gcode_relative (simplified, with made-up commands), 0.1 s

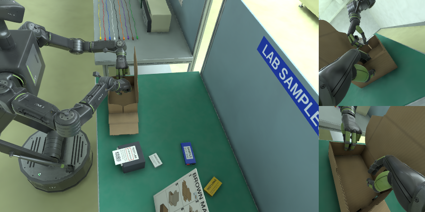R 526 -24 117, 5 11 -99, 70 70 12, 15, tips 16 35 122, 23 64 124, 6 66 123, -9 40 65, -21 39 59. L 510 153 51, -1 -49 -87, 1 87 -49, 3, tips 14 -46 121, 24 -65 124, 4 -64 125, -10 -43 56, -22 -41 51. Base. Camera 531 -945 1117, 15 62 -77, 99 -12 10

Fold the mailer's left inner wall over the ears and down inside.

T1 G91 G1 X-3.0 Y10.4 Z0.8 A1.3 B3.1 C-5.5 S18.1
T1 M100 (thumb) 0.0 1.2 -0.1
T1 M100 (index) 0.3 -2.0 0.2
T1 M100 (middle) 0.1 -1.3 0.4
T2 G91 G1 X0.0 Y0.0 Z0.0 A0.0 B0.0 C0.0 S0.0
